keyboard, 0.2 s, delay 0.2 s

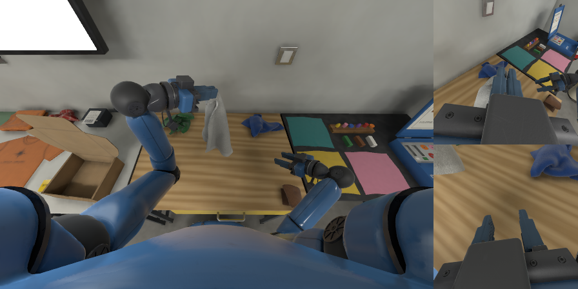R 299 594 323, -52 58 63, 77 0 64, 43. L -15 279 382, 78 31 54, 57 0 -82, 5. Base. Head 0 56. Camera 1551, 0 83 56, 100 0 0

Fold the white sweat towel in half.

L> z2
